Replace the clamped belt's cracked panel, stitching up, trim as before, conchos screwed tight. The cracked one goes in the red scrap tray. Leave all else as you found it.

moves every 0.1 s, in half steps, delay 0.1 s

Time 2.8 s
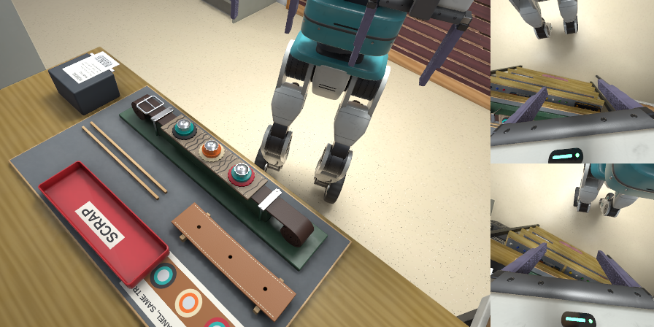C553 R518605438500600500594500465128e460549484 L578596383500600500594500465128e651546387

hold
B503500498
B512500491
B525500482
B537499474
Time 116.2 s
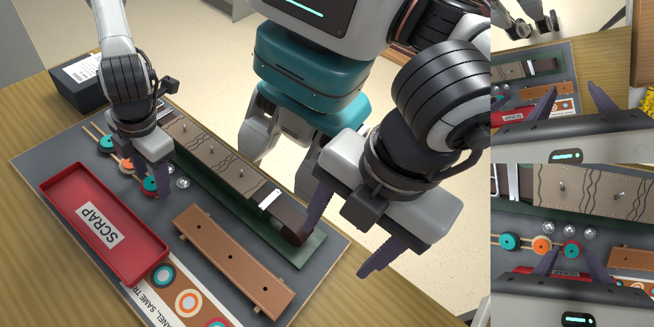C553 R463642343499600500573500432065e442566415 L539603294499600500571501430078e610557309

R500458500500530500500 L479516532499532509500
R500460500501536498500 L478516533499534509500
R500460500500538500500 L477516535501536510500
R501462503500538500500 L478516536501536510500
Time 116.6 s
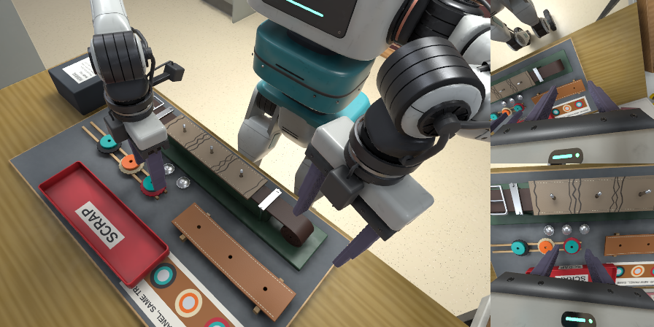C553 R463633343500600500557500418065e442562415 L535607301493600500552504415078e611560309

R505466503500536500500 L479516534499534509500
R508470507500536500513 L478516533499534509500
R513474510500538500500 L477518535499536509500
R513480513500538500500 L478516536499536509500e500502500
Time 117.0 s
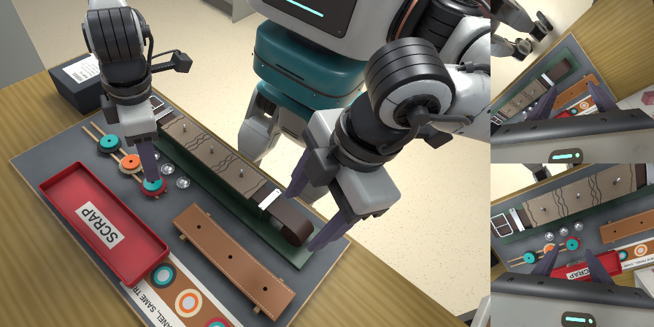C553 R464626344500600500532500405065e443558416 L530610308487599503528506404078e612562309

R517484518500538500500e498478511 L478516536499536509500
R521488520500538500500 L478516536501534510500
R524494522500538500500 L478516536501534510500
R527498525501538498500 L479516534500536507500
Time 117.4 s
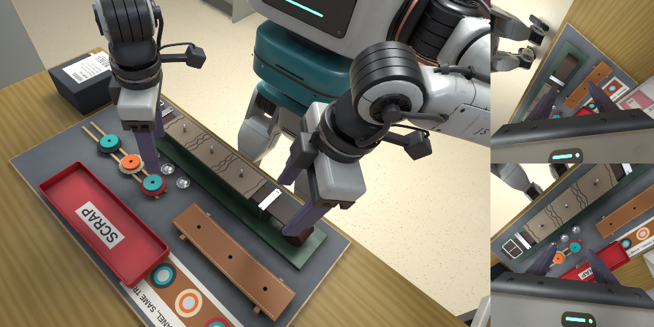C553 R468622348499600500504500400078e442553418 L525614316481598507500507400078e611564309

R528500526501538498500 L478516536500536507500
R530500527500536500500 L480516537499534509500
R530500527500536500500 L481516535501534510500
R530500527500538500500 L479516534501534510500
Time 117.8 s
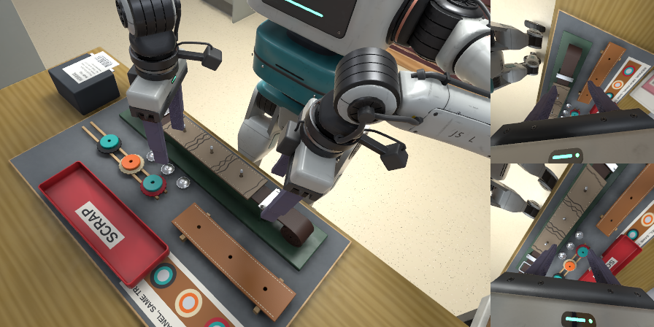C553 R474622353499600500475500403078e441552421 L521617324478597512473506404078e609566308

R528500526501538498500 L478516536499534509500
R528500526501538498500 L480516537499534509500
R528500526500536500500 L481514535499534509500
R527500525500534500500 L483514532499532509500
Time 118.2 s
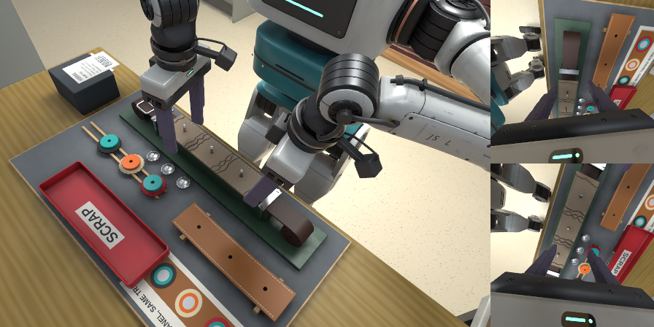C553 R480622359500600500449500414078e440550423 L516621332475595518449503414078e606569307

R519504519501524498500 L487510522500524507500
R511506509501514498500 L492506514501514503500
R505504503500506500500 L496502507499506502500
R502502501500502500500 L498502503500502500500
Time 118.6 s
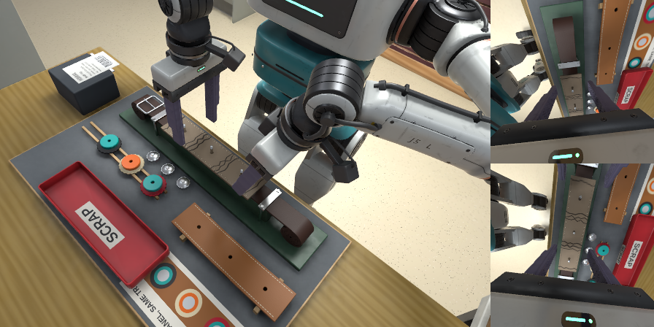C553 R484622363500600500434500425078e440548424 L513623337475594522434500425078e603571307

hold
R500502500
hold
hold
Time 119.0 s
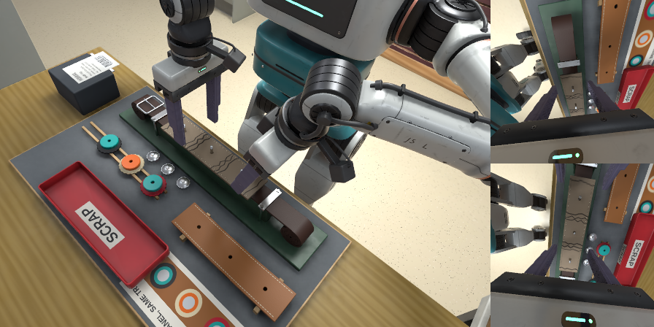C553 R485623363500600500433500426078e440548424 L513623338475594523433500426078e602572307

R500512500 L500512500e504498500
R500526500 L500526500
R500538500 L500538500
R500544500 L500544500
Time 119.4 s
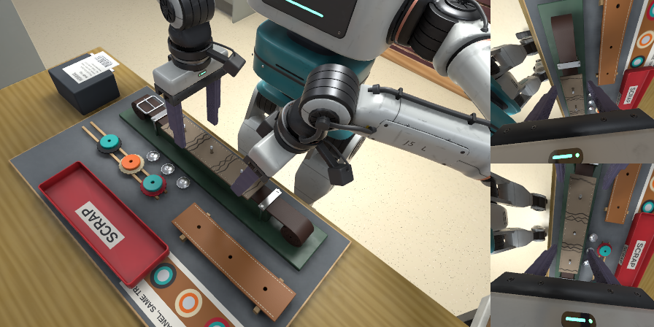C553 R485625363500600500433500426078e440550423 L513626338475594523433500426078e603572307

R500538500 L502538501
R500526500e499506497 L502526501
R502512501 L500512500
L500504500
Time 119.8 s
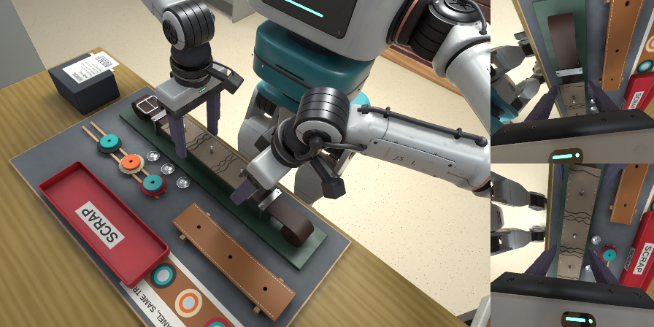C553 R485633363500600500433500426078e440553422 L513634338475594523433500426078e603575307

hold
R498500499500500500475 L500500500499500502479
hold
hold
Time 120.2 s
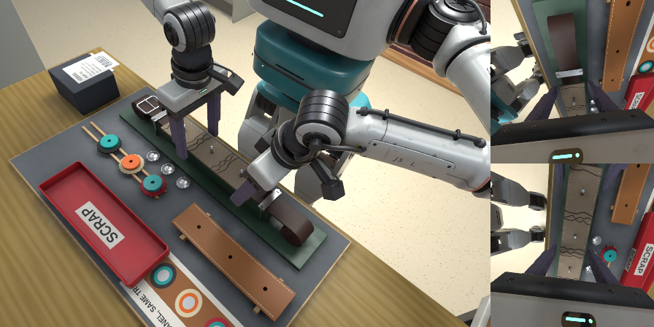C553 R485634363500600500433500426078e440553422 L513635338475594522433500426078e604575307

hold
hold
hold
hold
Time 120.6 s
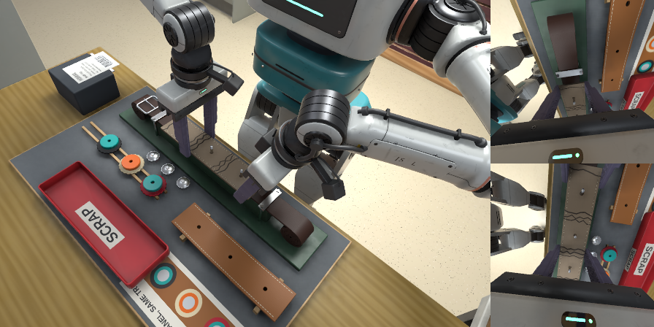C553 R485634363500600500433500426060e440553422 L513635338474594522433499426060e604575307

hold
R500490500 L500490500
R500480500 L500482500
R500476500 L500476500
